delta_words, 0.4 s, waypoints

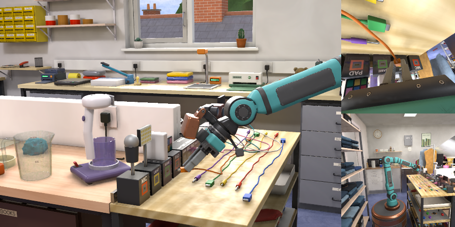R 42 399 1218, -70 71 -10, 13 0 -99, 16. Base. Camera 471, 0 19 98, 100 3 0

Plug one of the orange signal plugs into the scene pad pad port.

R right 29 down 5 away 86 cw 28 close 16 B500500500
